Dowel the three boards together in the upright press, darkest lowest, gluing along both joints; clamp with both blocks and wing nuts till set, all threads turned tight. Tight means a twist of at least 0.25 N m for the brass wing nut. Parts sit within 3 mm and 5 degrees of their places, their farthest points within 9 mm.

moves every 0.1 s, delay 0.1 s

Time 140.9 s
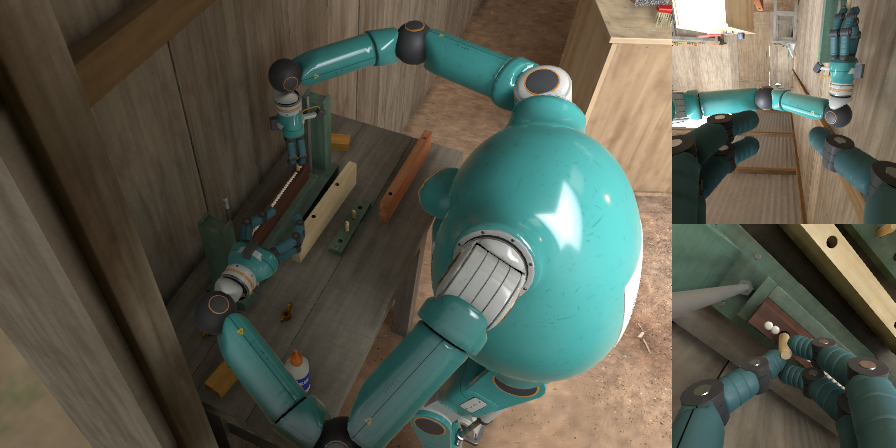C550 R474762522503600497534496406000t500492645i512511647m488502644e543698548 L474725441543500590410500543038t500528646i512472647m488473647e502743338

hold
R501502500t500505498i500489496
Rt500502500i500496499m500499500
R500502500t500499500i500501500m500501500
R500501500t500498500i500502500m500502500
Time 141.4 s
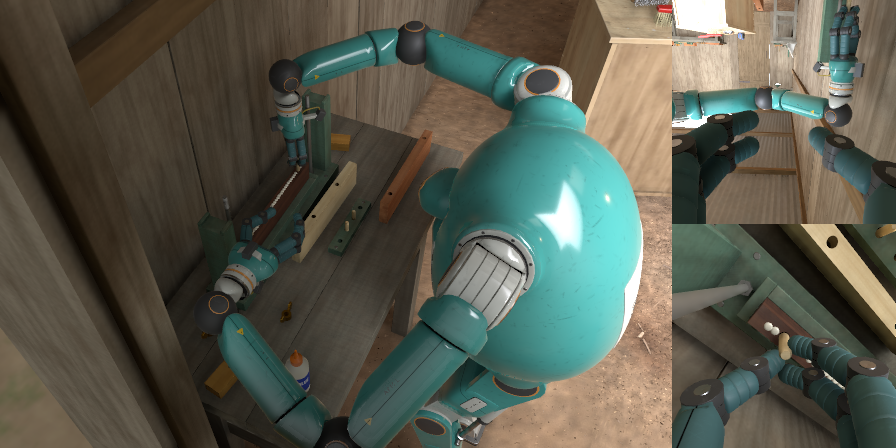C550 R474762522503600497534496406000t500492645i512511647m488502644e543698548 L474725441543500590410500543038t500528646i512472647m488473647e502743338

R500496500501500500500t500497500i500503500m500504500
R501489500502501501500t500496499i500504499m500505500
R502484497502501502500t500487500i500511500m500515502
R504483494502500502500t500480500i500518499m500523502
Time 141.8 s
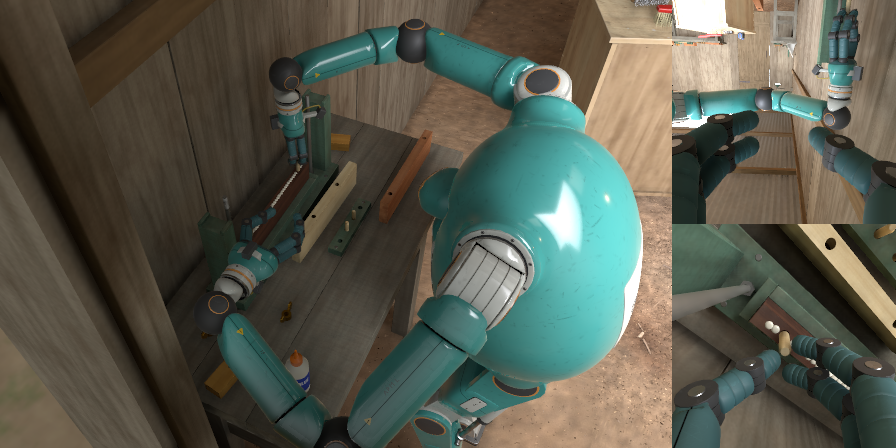C550 R474761522503600498534498406004t500489645i512514647m488506644e543697548 L474725441543500590410500543038t500528646i512472647m488473647e502743338

R507489489t500481501i500517500m500523502
R510497484t500488500m500516501
R510500484500500500500t500494500i500505500
R508500488
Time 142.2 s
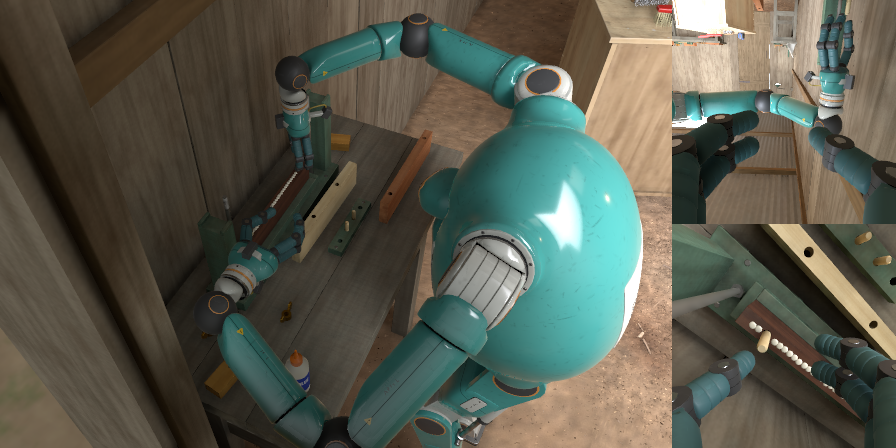C550 R477756517501600500534500406045t500468646i512532647m488529646e544695549 L474725441543500590410500543038t500528646i512472647m488473647e502743338

R504500494
hold
hold
R500501500
R500503500
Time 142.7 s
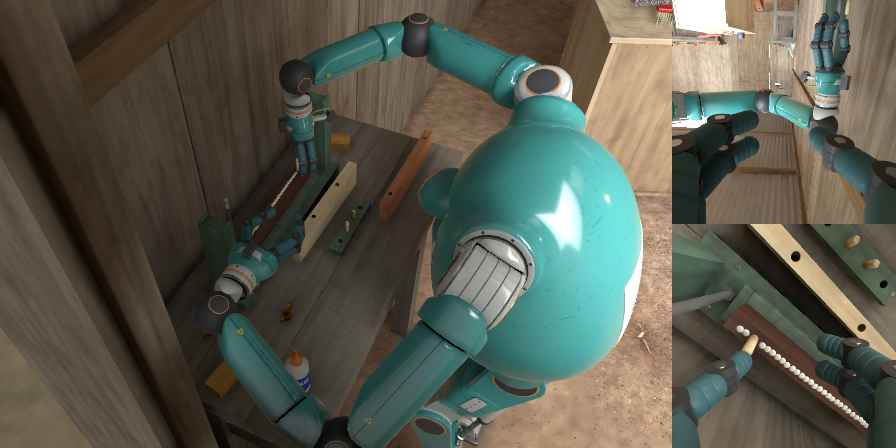C550 R480756514500600500534500406050t500466646i512533647m488532647e545695550 L474725441543500590410500543038t500528646i512472647m488473647e502743338

R500504499
R499505499
R499506500
R500506500
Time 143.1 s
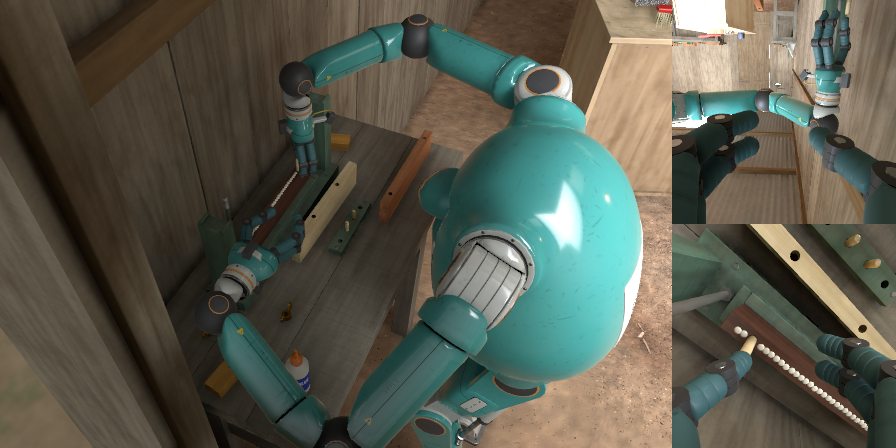C550 R479757514501600500534500406050t500466646i512533647m488532647e544695550 L474725441543500590410500543038t500528646i512472647m488473647e502743338

R501505499500500501500
R502506498
R502508499t500501500
R502510499499500499500
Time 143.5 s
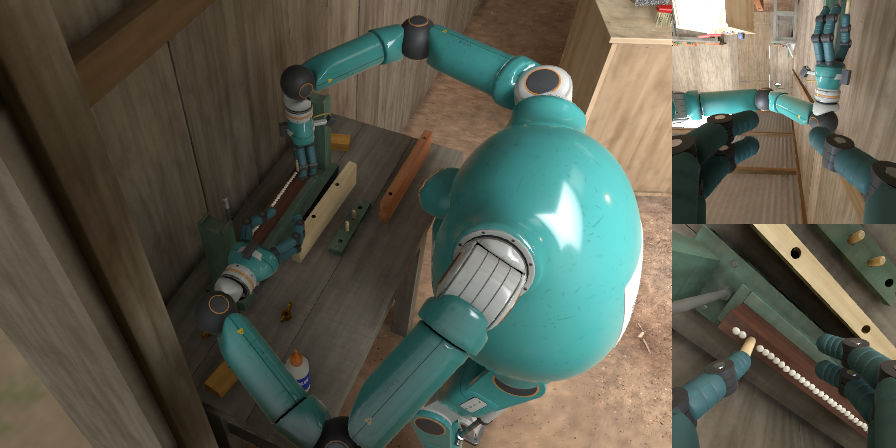C550 R479759514499600501534501406051t500465645i512533647m488532647e545696550 L474725441543500590410500543038t500528646i512472647m488473647e502743338

R503512498
R503513498 L499500501
R503515499t500502501
R503517499
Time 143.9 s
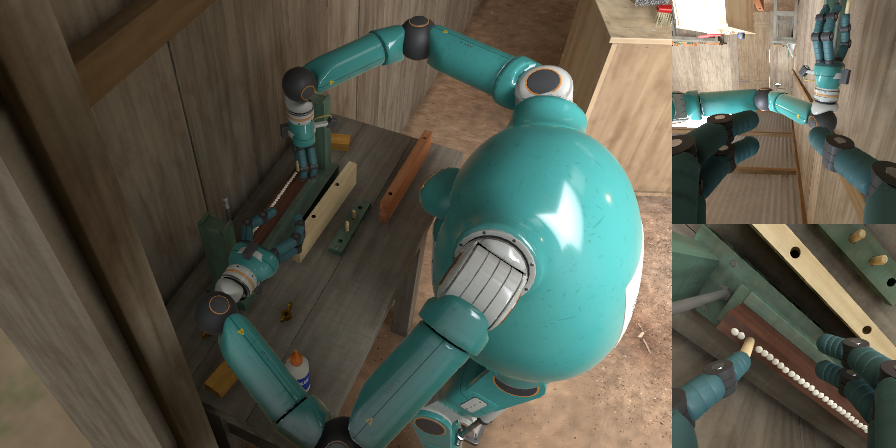C550 R480759513498600502533502406050t500465645i512533647m488532647e545696550 L474725441543500590410500543038t500528646i512472647m488473647e503743339

R504518498
R503518498
R503518499
R503518499t500503502
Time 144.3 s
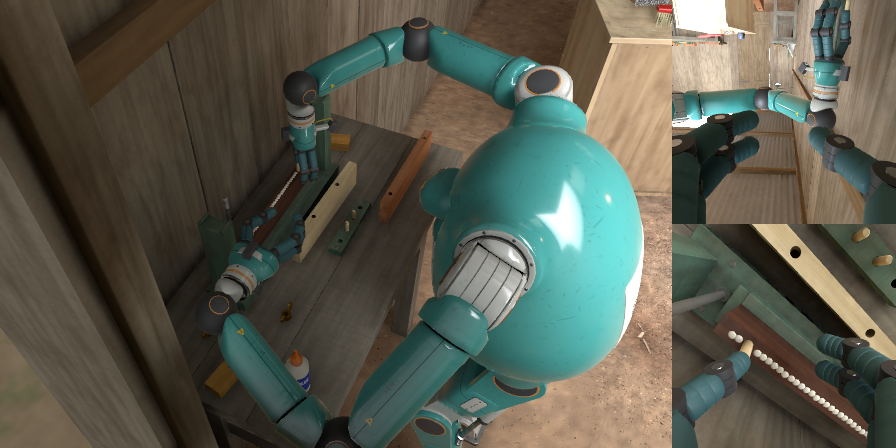C550 R480762513498600502534503406051t500465645i512533647m488532647e545697550 L474725441543500590410500543038t500528646i512472647m488473647e502743339

R503518499
R503518499t500504502
R503517499
Rt500505501
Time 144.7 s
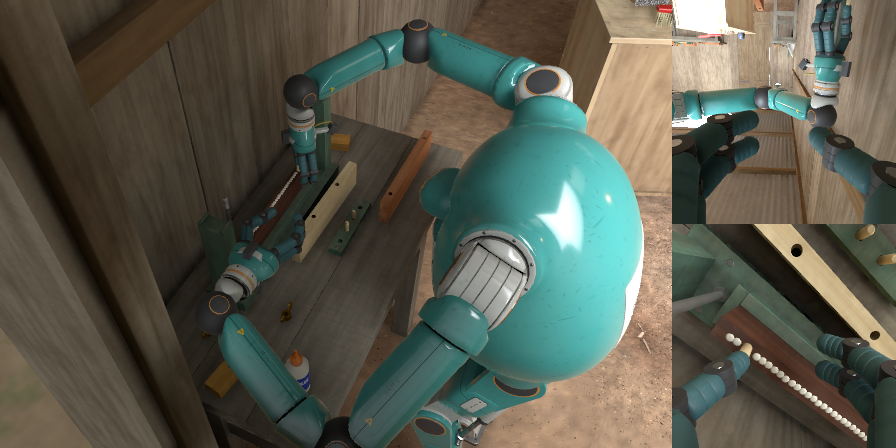C550 R480763513498600503534503406051t500464645i512533647m488532647e545698550 L474725441543500590410500543038t500528646i512472647m488473647e502743339

hold
hold
R501508500t500505501
R500499501t500502501i500495500m500496500
R505488500496498498500t500500499m500495500
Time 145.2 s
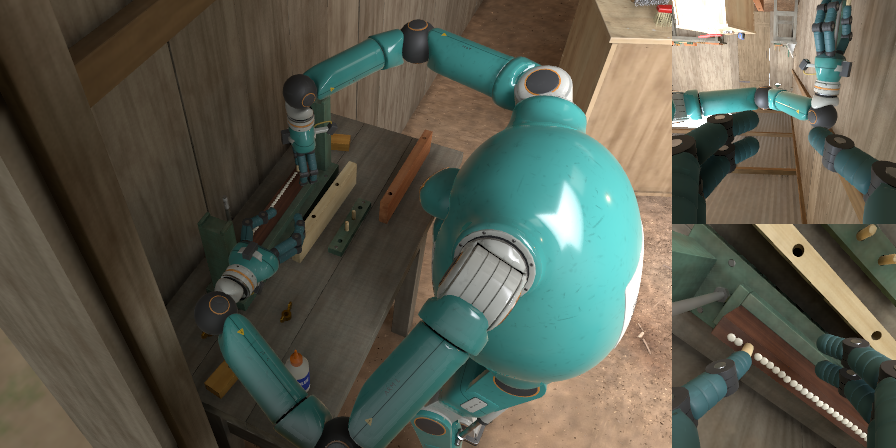C550 R480763514498600503533503406049t500466646i512533647m488532647e545698550 L474725441543500590410500543038t500528646i512472647m488473647e502743339

R514479498497496499500t500499499i500495500
R531484499499491499500t500509498i500496499m500496499
R546497503499487499500t500510499i500496499m500497499
R552506510499484499500t500504500i500499500m500499500
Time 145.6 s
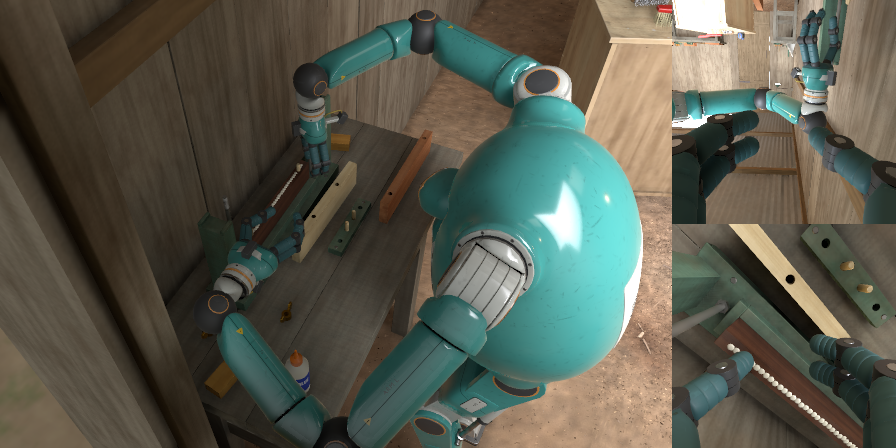C550 R489757513499600501543501410040t500470645i512527646m488527646e549695554 L474724441543500590410500543038t500528646i512472647m488473647e502743338

R552508516500483499500t500508498i500492498m500492498
R551509519500483499500t500498501i500501501m500501501
R551508520499483499500
R551508520500482499500i500504501
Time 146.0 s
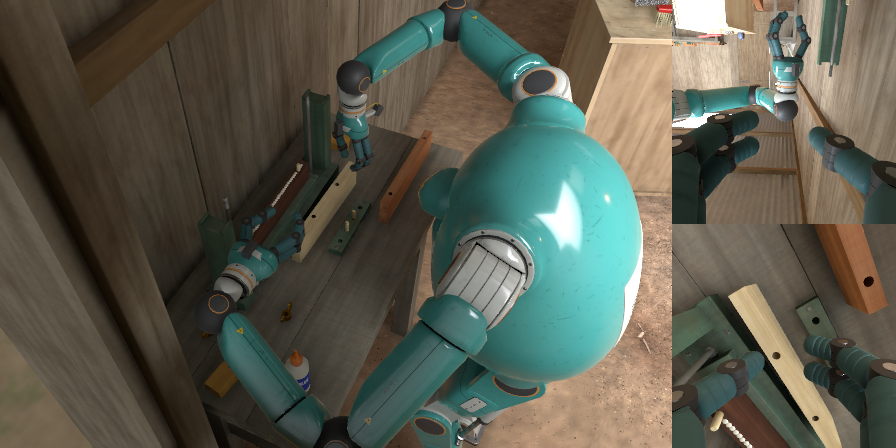C550 R511760520499600500564501423032t500475645i512524646m488524646e567694565 L474724441543500590410500543038t500528646i512472647m488473647e502743338

R551509520500482499500e551488514
R551509520500483499500e553485510
R549508520500484499500
R544507518500485499500
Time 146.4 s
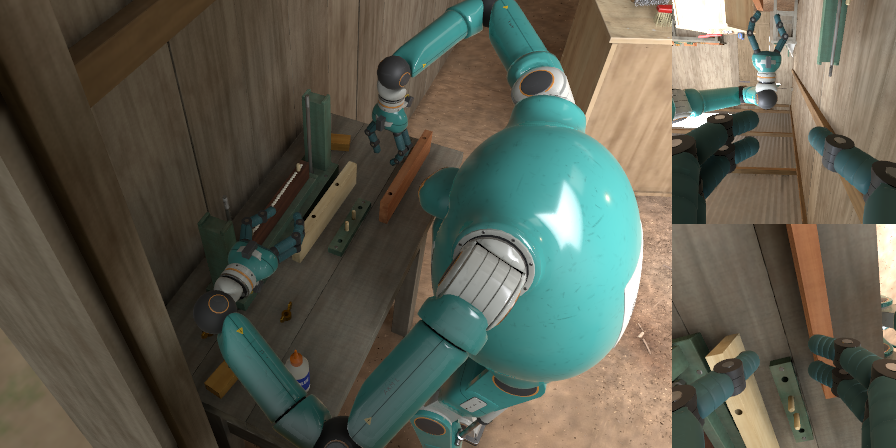C550 R531763528499600500580501440037t500472645i512527647m488527647e590689572 L474724441543500590410500543038t500528646i512472647m488473647e502743339

R536506514500488499500
R520503508500493499500
R506501502
R500501500
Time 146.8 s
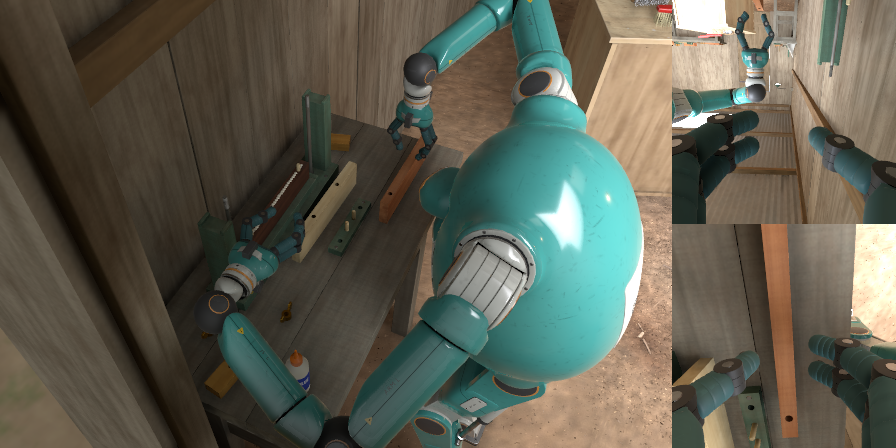C550 R546765534500600500589500455038t500472645i512527647m488527647e606684572 L474725441543500590410500543038t500528646i512472647m488473647e502743339

R500501500500500500500
hold
R500501500t500501500i500499500m500499500
R499506500
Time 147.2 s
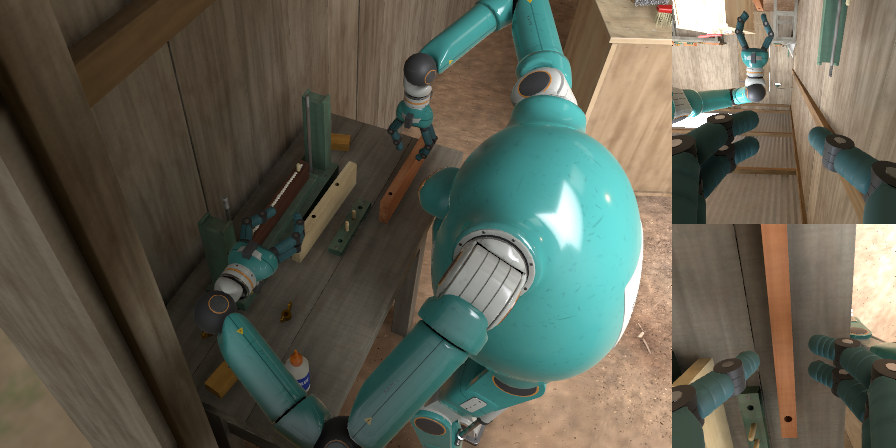C550 R546765534500600500589500455038t500472645i512527647m488527647e606684572 L474725441543500590410500543038t500528646i512472647m488473647e502743339

R499512501499499500500
R499520501
R499526501
R499527500
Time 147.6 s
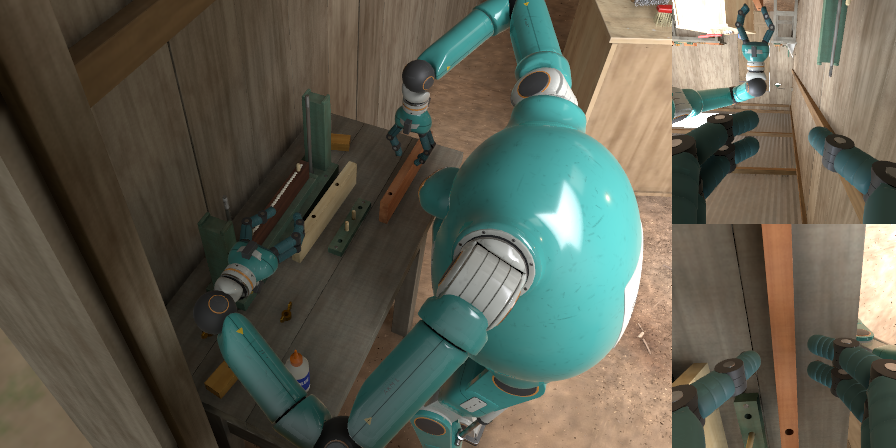C550 R546770534500600499590500456036t500473645i512526647m488526647e605687572 L474725441543500590410500543038t500528646i512472647m488473647e502743339

R500523500t500504500i500496500m500496500
R500518500t500505500i500495500m500495500
R500511500t500505500i500495500m500495500
R500506500t500505500i500495500m500495500
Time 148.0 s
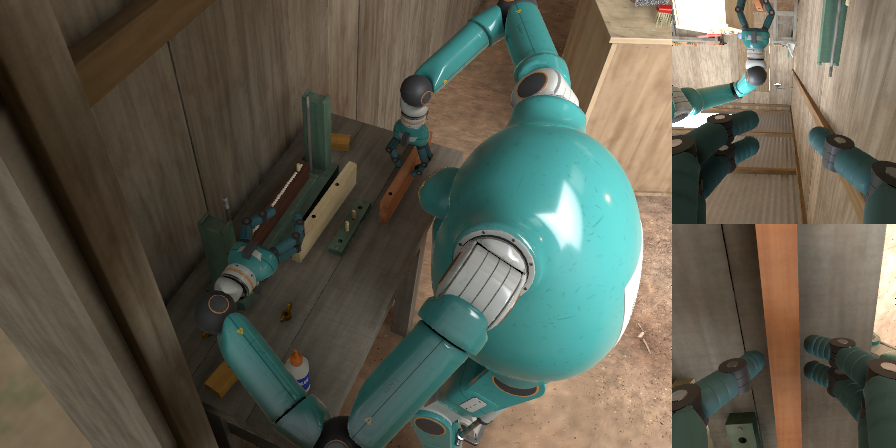C550 R546780534500600499590500456030t500476645i512523647m488523647e603692573 L474725441543500590410500543038t500528646i512472647m488473647e502743339

Rt500505500i500495500m500495500
Rt500505500i500495500m500495500
Rt500505500i500495500m500495500
Rt500507498i500495498m500494498
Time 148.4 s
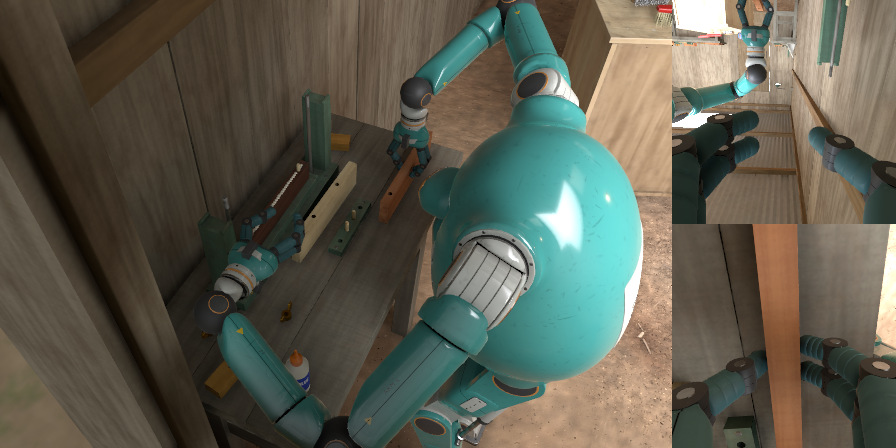C550 R546781534500600499590500456019t500482646i512518647m488518647e603693573 L474725441543500590410500543038t500528646i512472647m488473647e502743339

Rt500521490i500483493m500483493
Rt500533479i500473486m500473486
Rt500536476i500471485m500470484
Rt500536477i500470485m500469485
hold
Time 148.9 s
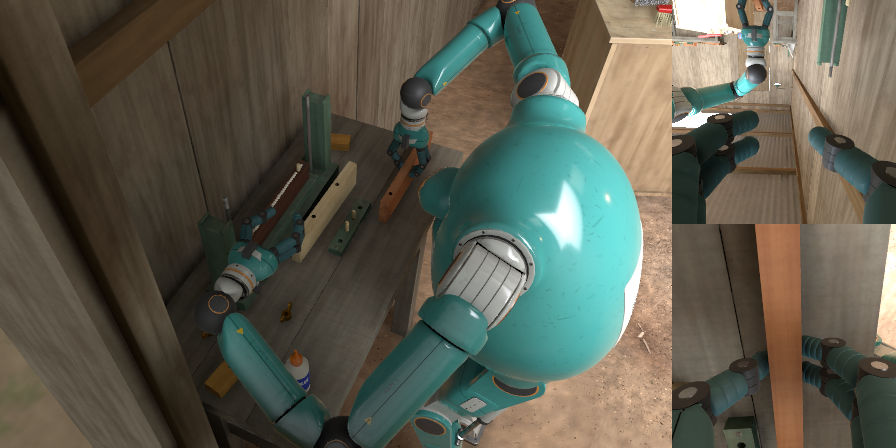C550 R546781534500600499590500456015t500485644i512517646m488517646e603693573 L474725441543500590410500543038t500528646i512472647m488473647e502743339

Rm500469484
hold
R500499500
R500498500
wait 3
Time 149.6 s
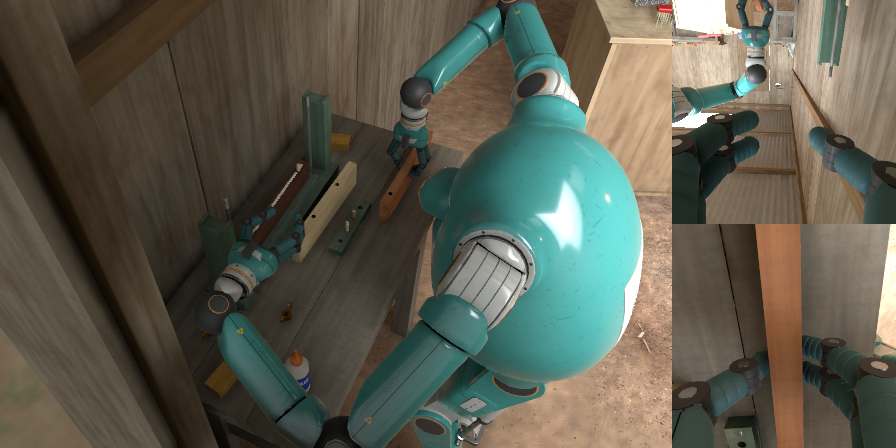C550 R546781534500600499590500456015t500485644i512517646m488517646e603693573 L474725441543500590410500543038t500528646i512472647m488473647e502743339

R500496500 L509500518
R500490499 L518501536
R496481496498499501500 L521500544501500500500
R492473492495499503500 L519500541
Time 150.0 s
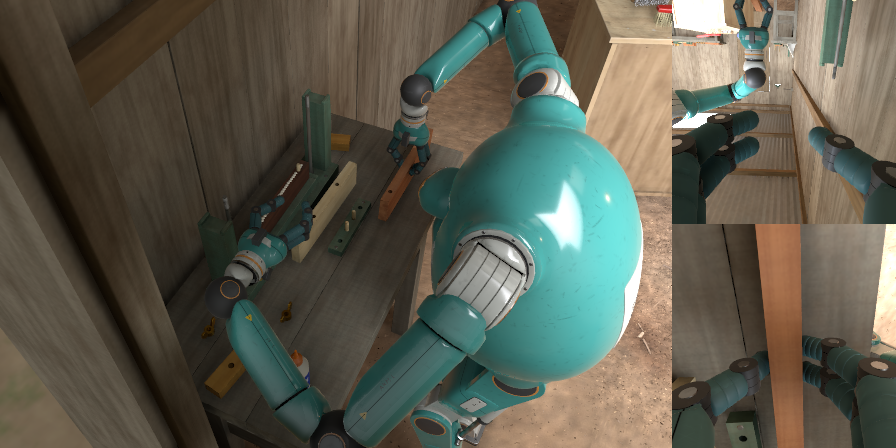C550 R545778534500600499590500456015t500485644i512517646m488517646e603692573 L479725451543500590410500543038t500528646i512472647m488473647e501744342

R483469484490500505500e501485499 L512500524
R475468476485500507500e498488499
R471469473482499508500e496493499
R471470474481499508500
